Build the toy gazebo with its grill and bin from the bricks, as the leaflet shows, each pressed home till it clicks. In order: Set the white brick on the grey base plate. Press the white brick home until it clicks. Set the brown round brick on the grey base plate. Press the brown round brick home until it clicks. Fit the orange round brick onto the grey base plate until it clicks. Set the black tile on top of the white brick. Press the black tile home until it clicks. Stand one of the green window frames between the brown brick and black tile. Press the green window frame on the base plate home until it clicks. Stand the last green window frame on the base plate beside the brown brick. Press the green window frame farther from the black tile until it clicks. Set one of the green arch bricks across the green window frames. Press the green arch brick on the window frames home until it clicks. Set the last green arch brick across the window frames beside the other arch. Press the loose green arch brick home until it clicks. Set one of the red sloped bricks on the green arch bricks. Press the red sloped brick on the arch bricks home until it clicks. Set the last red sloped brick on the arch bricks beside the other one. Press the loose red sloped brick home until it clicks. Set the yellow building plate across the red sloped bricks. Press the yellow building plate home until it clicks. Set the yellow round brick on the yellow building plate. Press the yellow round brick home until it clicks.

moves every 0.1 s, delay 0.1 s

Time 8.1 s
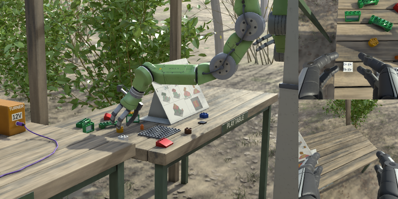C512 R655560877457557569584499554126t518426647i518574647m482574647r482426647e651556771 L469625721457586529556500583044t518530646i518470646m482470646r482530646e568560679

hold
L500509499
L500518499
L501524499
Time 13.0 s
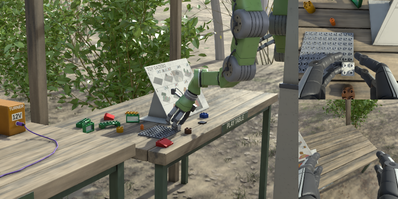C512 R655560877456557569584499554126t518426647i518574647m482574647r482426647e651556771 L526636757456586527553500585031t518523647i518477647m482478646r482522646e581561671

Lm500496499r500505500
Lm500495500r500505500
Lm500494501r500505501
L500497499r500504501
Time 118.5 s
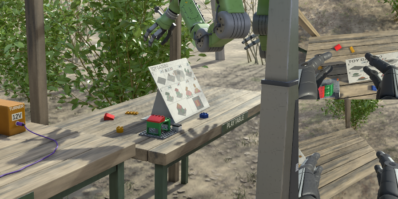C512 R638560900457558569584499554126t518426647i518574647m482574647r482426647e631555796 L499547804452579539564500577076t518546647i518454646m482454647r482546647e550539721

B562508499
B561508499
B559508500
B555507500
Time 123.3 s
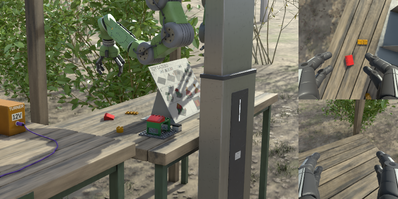C512 R590573931457558569585499553126t518426647i518574647m482574647r482426647e585568825 L451588817504594535596506471076t518546647i518454646m482454647r482546647e499556744

L500517495498518499500
L500517495498519499500
L500518495498519498500
L499517496498519498500
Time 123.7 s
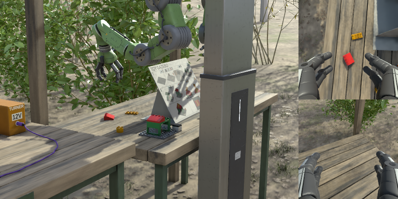C512 R590573931457558569585499553126t518426647i518574647m482574647r482426647e585568825 L451596815515594529584503447076t518546647i518454646m482454647r482546647e495557746

L499517497499519498500
L499518497499519498500
L499518497500518498500
L500518497500518498500
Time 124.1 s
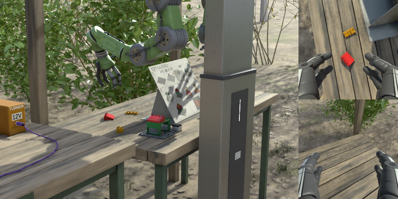C512 R590573931457558569585499553126t518426647i518574647m482574647r482426647e585568825 L451603814526594521567499425076t518546647i518454646m482454647r482546647e491557750

L500518498500519498500
L500518498500519498500
L499518498501518497500
L500518498501518497500
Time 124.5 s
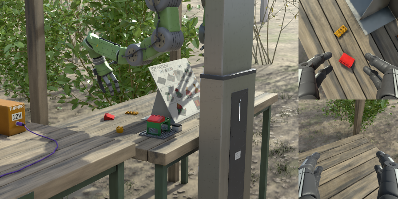C512 R590573931457558569585499553126t518426647i518574647m482574647r482426647e585568825 L451611813534593513544497410076t518546647i518454646m482454647r482546647e486558754

L500518498501519497500
L500518499502519498500
L499518499502518498500
L500517499502516497500
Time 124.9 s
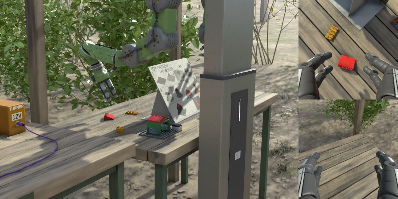C512 R590573931457558569585499553126t518426647i518574647m482574647r482426647e585568825 L451619813540591505518498402076t518546647i518454646m482454647r482546647e482559758

L500517499502514498500
L500517499502511499500
L500511499
L501504499
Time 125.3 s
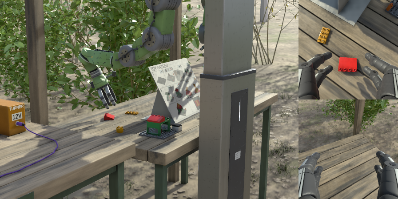C512 R590573931457558569585499553126t518426647i518574647m482574647r482426647e585568825 L451626813544590499499500400076t518546647i518454646m482454647r482546647e479560761

L500500499500500500500
hold
L500499499
hold
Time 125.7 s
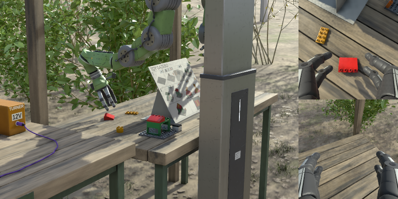C512 R590573931457558569585499553126t518426647i518574647m482574647r482426647e585568825 L451627813544590499499499400076t518546647i518454646m482454647r482546647e479560761

hold
L500508498
L500517498
L500523498
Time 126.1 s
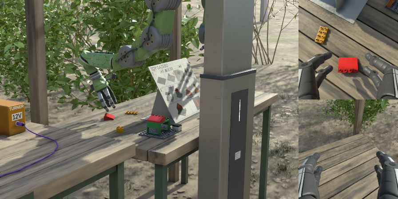C512 R590573931457558569585499553126t518426647i518574647m482574647r482426647e585568825 L451630812544590499499499400076t518546647i518454646m482454647r482546647e479561761

L499523499501500500500t500497500i500503500m500502500r500498500
L500520499t500495500i500505500m500508500r500495500
L500514499t500495500i500505500m500505500
L500507499t500495500i500505500m500505500r500495500
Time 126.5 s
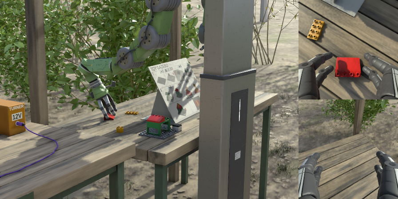C512 R590573931457558569585499553126t518426647i518574647m482574647r482426647e585568825 L451639812544590499499500400068t518542647i518458646m482459647r482543647e478563762

Lt500495500i500505500m500505500r500495500
Lt500496500m500504500r500495500
Lt500497500i500505500m500505500r500495500
L501498499t500491499i500514498m500515498r500485498
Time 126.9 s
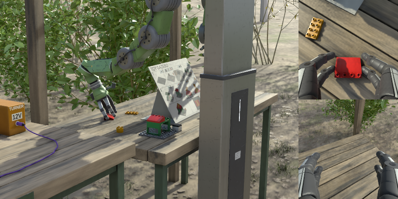C512 R590573931457558569585499553126t518426647i518574647m482574647r482426647e585568825 L451639813544590500499500400058t518537647i518463646m482461647r482539647e478563762

L501490498500498500500t500485497i500522495m500524495r500476495
L500481498500494500500t500502500i500497501m500501500r500498500
L500476498500489500500
L501475498500485500500r500498500e508501488
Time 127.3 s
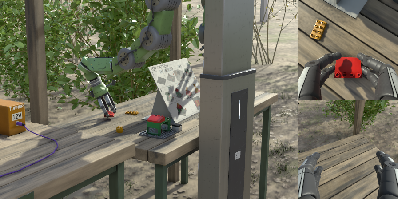C512 R590573931457558569585499553126t518426647i518574647m482574647r482426647e585568825 L451633812544590503507500400048t518533646i518469646m482462647r482538647e480563759

L501474498500483500500e509502487
L501474498500482499500m500503499r500497499
L501474497500482499500r500496499
L501475496500482499500m500504499
